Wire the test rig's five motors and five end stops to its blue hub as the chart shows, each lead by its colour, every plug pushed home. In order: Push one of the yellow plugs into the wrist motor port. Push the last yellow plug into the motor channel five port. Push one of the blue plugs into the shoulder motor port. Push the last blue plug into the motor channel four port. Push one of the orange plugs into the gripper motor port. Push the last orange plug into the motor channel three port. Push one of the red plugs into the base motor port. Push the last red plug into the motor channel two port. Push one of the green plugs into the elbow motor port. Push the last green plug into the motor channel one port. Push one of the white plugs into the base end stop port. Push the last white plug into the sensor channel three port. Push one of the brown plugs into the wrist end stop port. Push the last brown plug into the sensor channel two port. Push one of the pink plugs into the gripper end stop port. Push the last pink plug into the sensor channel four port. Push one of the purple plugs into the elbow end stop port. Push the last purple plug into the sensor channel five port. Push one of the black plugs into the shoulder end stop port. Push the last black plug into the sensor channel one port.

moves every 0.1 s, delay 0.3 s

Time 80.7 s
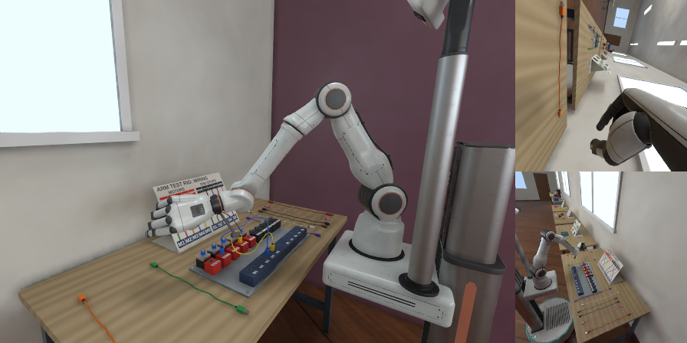C511 R419587428414540532459484410008t521545676i523588678m508562606r486557594l470555585e555485441

R450515479499510495500
R452515480496508495500
R456516482494505496500m499500500
R459516485493503496500
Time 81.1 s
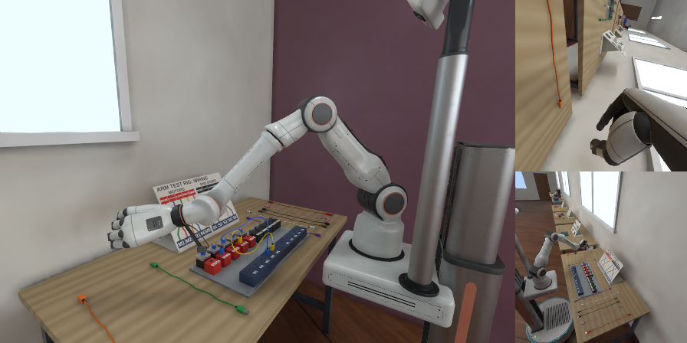C511 R397592421426541553440493420008t521545676i523588678m508562606r486557594l470555585e541497431

R464514488493502497500
R473509490494501498500
R479506491495500499500m499500500
R487502494
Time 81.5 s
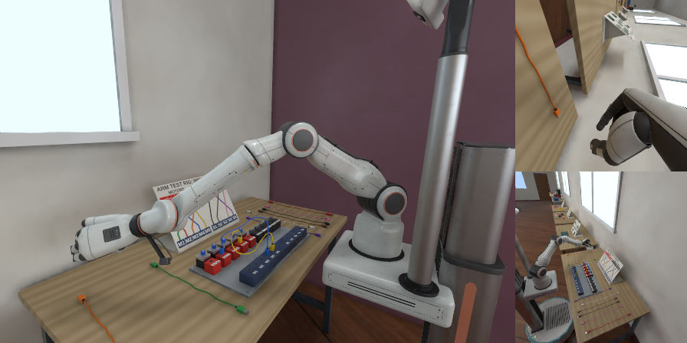C511 R379599415434550557432493427008t521545676i523588678m508562606r486557594l470555585e528515425

R495501498499499500500i501500500m499500500
Rm499500500
Ri501500500
R501500500i501500500m499500500
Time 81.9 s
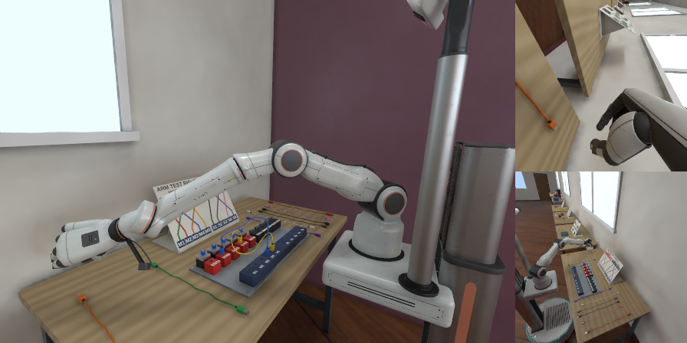C511 R368604412438557554429490430008t521545676i524588678m507562606r486557594l470555585e523526424

R504504499500498501500
R509510498499496501500m499500500
R512515497499494500500i501501500
R511516497500494500500m499499499
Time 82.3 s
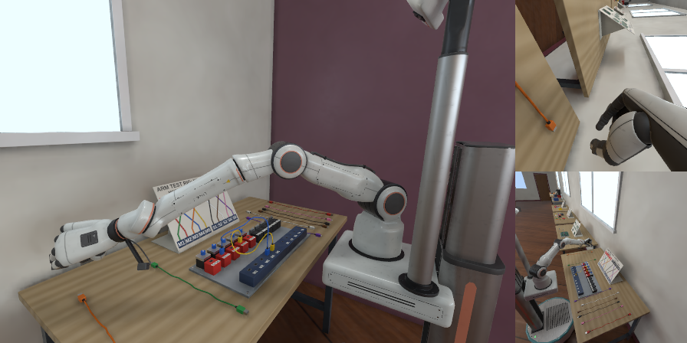C511 R367604411438557554430490429008t521545676i525587678m506562606r486557594l470555585e522527424

R511519497500495500500
R509531498500496500500m499500500
R506543499499497500500m499500500
R503544499m499500500
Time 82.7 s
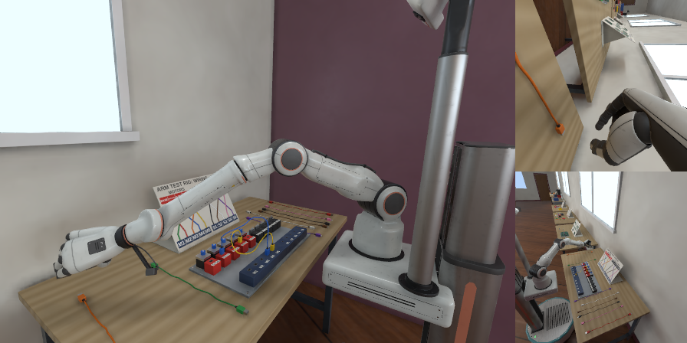C511 R371610410434557549435489424008t521545676i527587678m505562606r486557594l470555585e523525425

R501534499i501500500m499500500
R501523499m499500500
R502516500m498500500
R503510501i498504500m501500500
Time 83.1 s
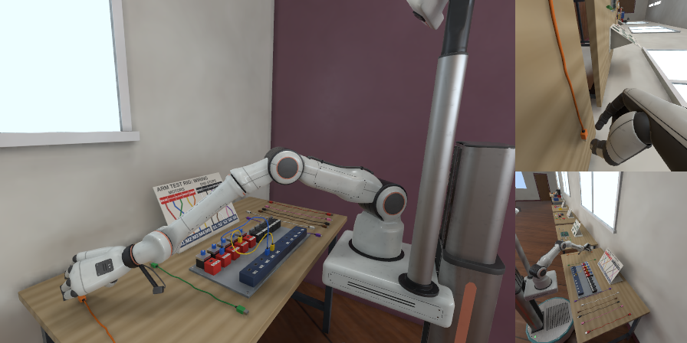C511 R373627409432557546438489422008t521545676i527588678m504562606r486557594l470555585e520533425

R503510501t501508498i498497499m502500497r500500498l500501498
Rt503515496i500490497m502499495r500500496l501500496
Rt505523493i502482494m502499495r500500496l501501496
Rt503514496i501486495m502500495r500500496l501501496
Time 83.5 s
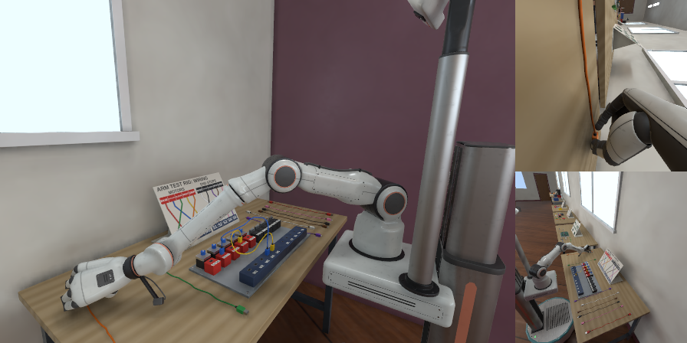C511 R372632408431556545439488422007t520545676i527586677m504562606r486557594l470555585e519537425

Rt502509497i499489496m501500496r500500496l501501496
R503505503i499490497m501500496r500500496
R503501503t503507498i500491497m501500496r500501496l500501497
R502499503t503506499i500492498m501500496r500501496l500501497
